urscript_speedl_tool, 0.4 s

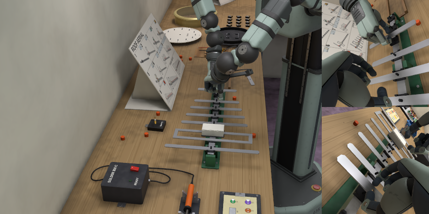R 186 763 1397, 3 100 1, -17 2 -99, 6, tips 15 26 91, 15 50 92, 6 38 53, -8 36 47. L 162 717 1266, 1 100 1, 36 0 -93, 14, tips 14 -21 91, 14 -58 92, 5 -36 62, -8 -34 55. Base. Camera 1638, -2 51 86, 100 5 0

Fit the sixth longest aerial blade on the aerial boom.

speedl(in_tool([0.004, 0.004, 0.000, 0.00, 0.00, 0.00]), a=5) # right
rq_move(255) # right
set_thumb([0.000, 0.000, 0.000]) # right
set_index([0.000, 0.000, 0.000]) # right
set_middle([0.000, 0.000, 0.000]) # right
set_ring([0.000, 0.000, 0.000]) # right
speedl(in_tool([0.000, 0.000, 0.000, 0.00, 0.00, 0.00]), a=5) # left
rq_move(209) # left
set_thumb([0.000, 0.000, 0.000]) # left
set_index([0.000, 0.000, 0.000]) # left
set_middle([0.000, 0.000, 0.000]) # left
set_ring([0.000, 0.000, 0.000]) # left
set_base([0.000, 0.000, 0.000])
